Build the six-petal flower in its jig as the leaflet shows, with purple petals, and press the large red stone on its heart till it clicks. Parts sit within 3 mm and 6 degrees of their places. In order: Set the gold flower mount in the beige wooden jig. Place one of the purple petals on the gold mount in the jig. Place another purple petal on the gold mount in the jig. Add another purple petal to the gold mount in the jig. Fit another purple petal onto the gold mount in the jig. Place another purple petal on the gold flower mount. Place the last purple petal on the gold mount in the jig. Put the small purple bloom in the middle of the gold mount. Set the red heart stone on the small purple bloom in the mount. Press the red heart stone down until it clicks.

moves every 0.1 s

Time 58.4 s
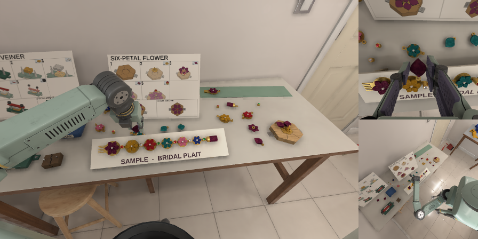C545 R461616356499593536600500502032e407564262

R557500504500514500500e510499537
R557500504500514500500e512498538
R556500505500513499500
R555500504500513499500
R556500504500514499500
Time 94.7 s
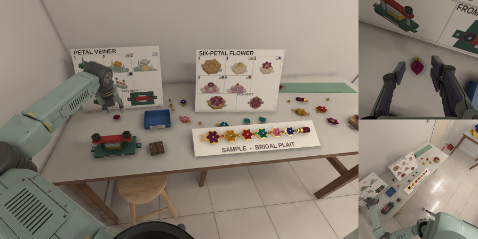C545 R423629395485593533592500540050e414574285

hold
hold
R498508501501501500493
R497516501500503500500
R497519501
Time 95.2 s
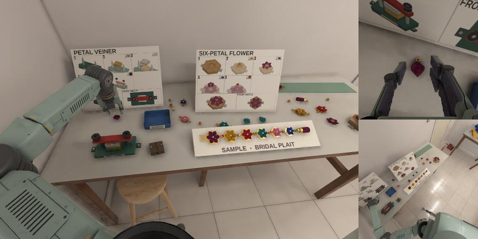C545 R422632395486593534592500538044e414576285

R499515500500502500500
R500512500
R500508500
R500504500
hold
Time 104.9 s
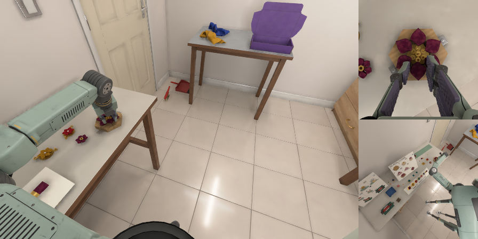C545 R420631381477593529579500561032e410572276

hold
hold
hold
R500500500500500500507
hold
hold
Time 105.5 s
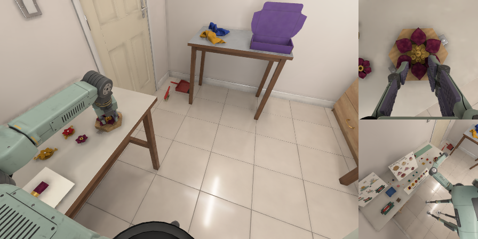C545 R420631381477593529579500561038e410573276

hold
R498492499500499500500
R496478497500498500500
R487473489500496500523
R475480478500494500500
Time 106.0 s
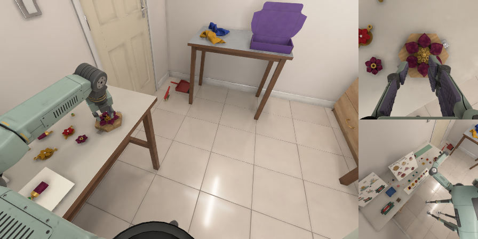C545 R416623378475593529576500565041e409569274

R465492471500493500500
R462499469501493500500
R463505470500493500500
R463512470500493500500
R471518477500493500500
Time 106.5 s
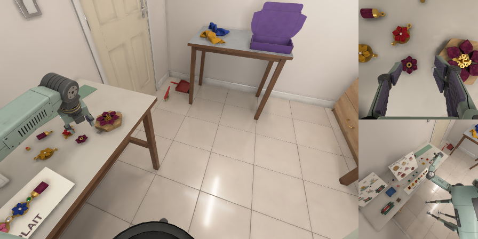C545 R396625362472592526567499574062e405569258

R482521485500494501500
R494516495
R498508498
hold
R500500500
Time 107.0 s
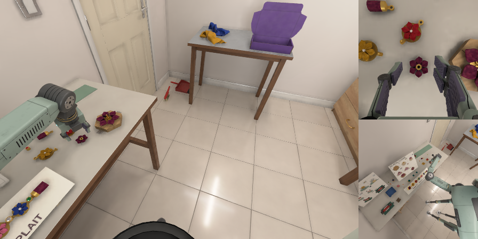C545 R393630359470592525564500577062e405572254

hold
hold
R501509500500500499494
R501518501
R500519501
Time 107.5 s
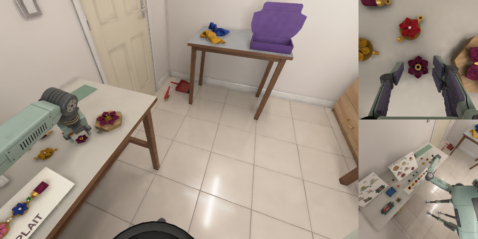C545 R394635360471593525564500577056e405574254

R500512501
R500506500
hold
hold
R500499500499500500485
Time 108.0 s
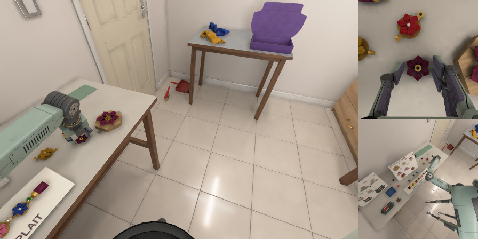C545 R394638360471592525564499577056e405576255

hold
hold
hold
hold
R500500500500500500497
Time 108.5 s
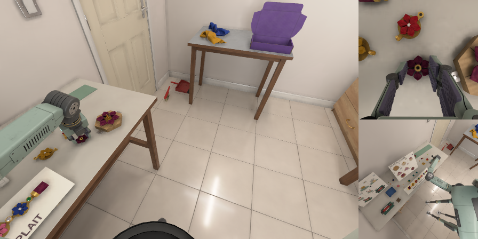C545 R394637360471593524564500577043e405575255

hold
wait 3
R502484502500501500500
R506468506500503500500
R514461517500505500500
R522467528500506500500
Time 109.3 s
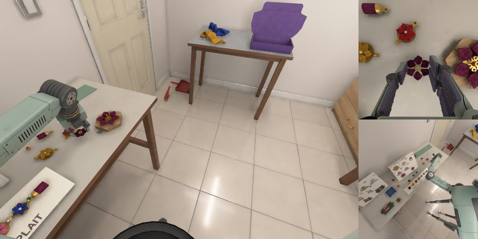C545 R395629362472593525566500575042e405570258

R529478537500506500500
R532486541500506500500
R532493541500506500500
R531498539500506500500
R522507527
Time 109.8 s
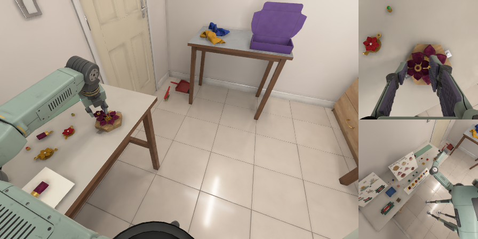C545 R412620384475593528575500566042e411567278

R511513513501502501500
R503511504
R501504501
hold
hold
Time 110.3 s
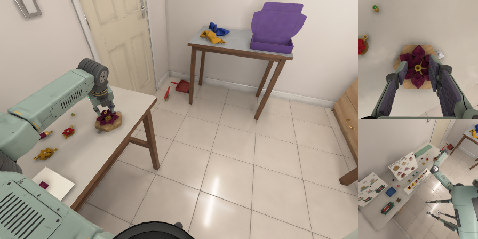C545 R416623387475592529576500565042e412569281

R499501500
R500503500
R500504500
R500505500
R500507500
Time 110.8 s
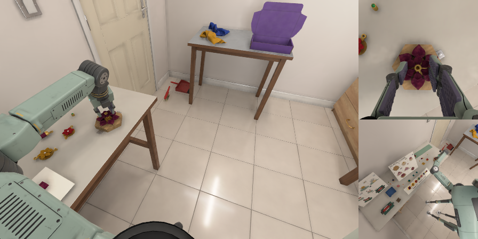C545 R415625387475592529576500565042e412569281

R500509500
R500508500
R500507500
R500505500
hold
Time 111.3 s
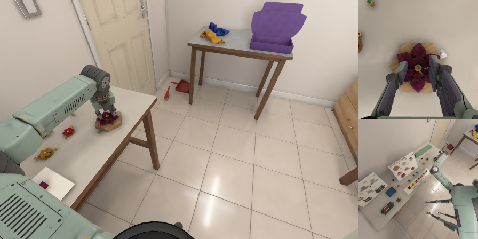C545 R415629387475592529576500565042e412571281

R500501500
hold
hold
R500500500500500500508
hold
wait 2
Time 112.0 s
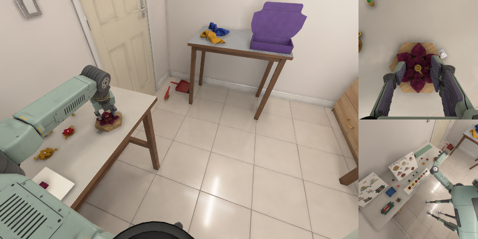C545 R416629387475592529576500565051e412571281

R500492499500499500495e500500500
R501478497500498500500
R503470487501495500500
R507471472501492501500
R511481461501490501500
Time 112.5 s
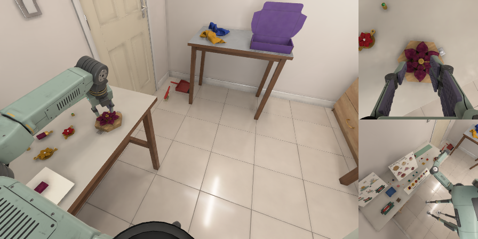C545 R417619381473592528571500570046e411566277

R513490456501489501500
R512497458501490501500
R509499465501492501500
R506501477500495501500
R503501490
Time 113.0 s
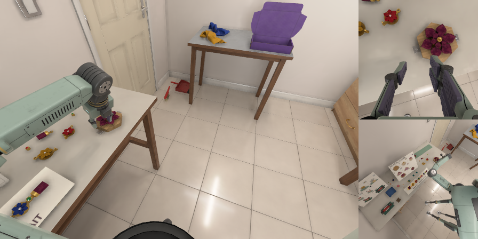C545 R422616363466591526560499580046e408562263

hold
hold
B500501501
B499503506
B497508515
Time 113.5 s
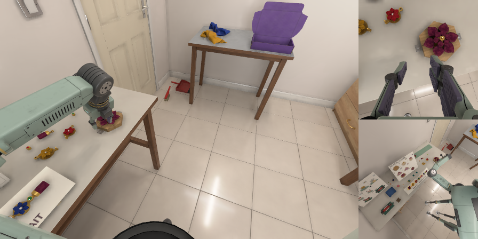C545 R423616362466591525560500580046e408562263

R499500499 B494514526
B491519538
B488524547
B486528556
B485533564
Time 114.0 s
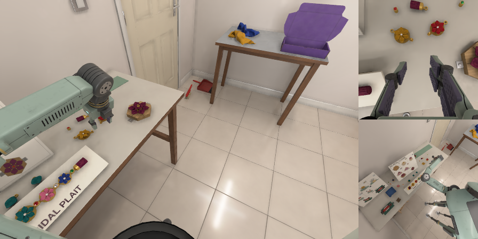C545 R423616361466591525560500580046e407562263

B484535569
B482537572
B481538576
B480539579
B480539579
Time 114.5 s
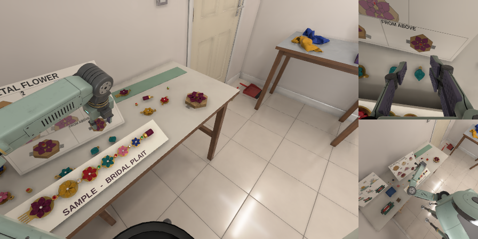C545 R423616361466591525560500580046e404562258

B481538575
B483536571
B484534567
B486530560
B487526552
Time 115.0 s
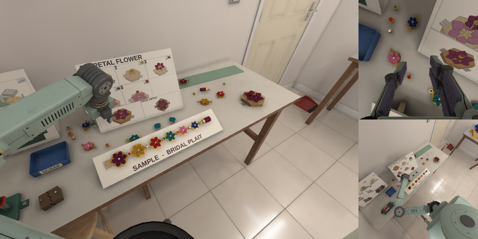C545 R423616361466591525560500580046e408562263

B490521542
B492517533
B495512523
B498505511
hold
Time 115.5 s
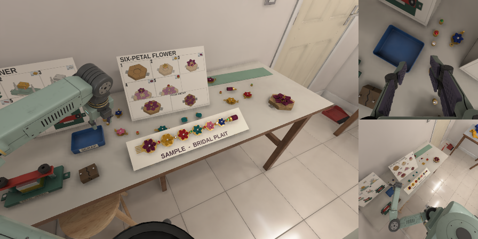C545 R423616362466591525560500580046e408562263

hold
hold
hold
R492500516500500500496
R485501532
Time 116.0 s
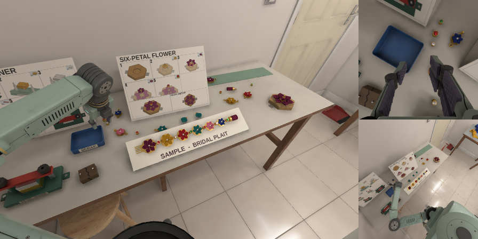C545 R421616364466591525560500580045e408562265

R479504543
R478508546
R478516546
R481523540
R486527527
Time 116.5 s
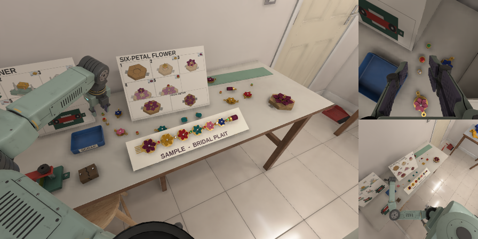C545 R410622386467591524559500580042e413567283

R493525514
R497515505
hold
hold
hold
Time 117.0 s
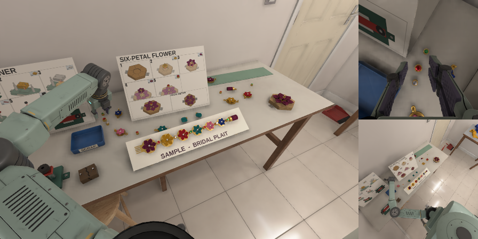C545 R408629390466591525560500580042e414571285

R500500500501500500500
R500502500501500500490
R500508500
R500514500
R501516500
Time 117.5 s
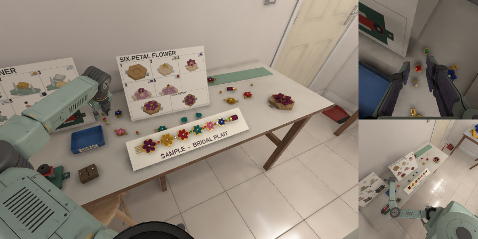C545 R408632390466590526560499580032e414573285

R501514500
R500510500
R500507500
hold
R500501500
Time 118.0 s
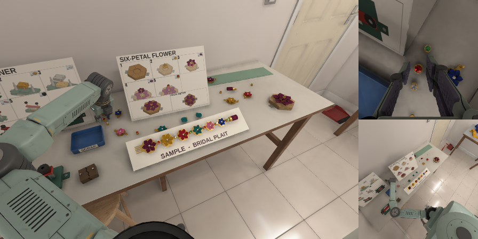C545 R409637390466590526560499580032e414575285

R500500500500500501484
hold
hold
hold
hold
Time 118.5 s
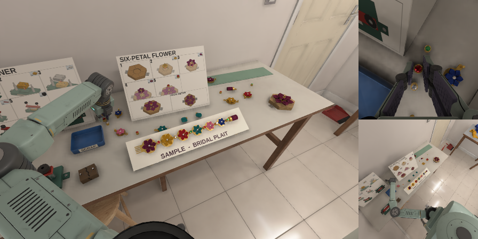C545 R409637390465590526560500580018e414575285

R500500500500500500495
hold
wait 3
R501500501
hold
hold
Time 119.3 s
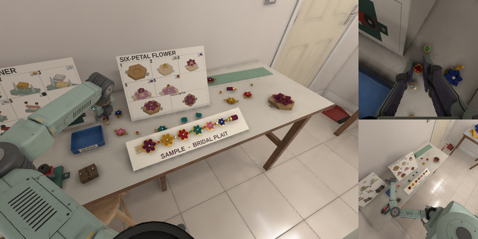C545 R409637390465590526560500580018e414575286

hold
R500484500
R500468499
R501454499
R503452498
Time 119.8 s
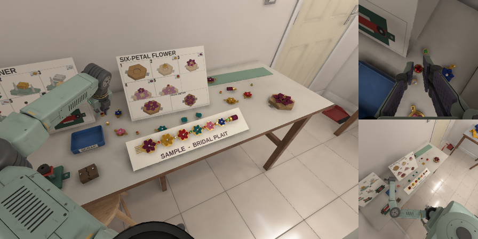C545 R409628390465590526560500580018e414570285

R506449497
R509451494
R514453491
R518456488
R525462484
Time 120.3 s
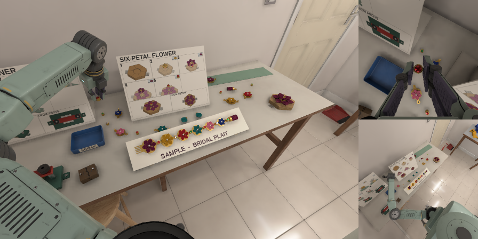C545 R415600386465590526560500580018e416556283

R531471480
R531483481
R525492485
R514499491
hold
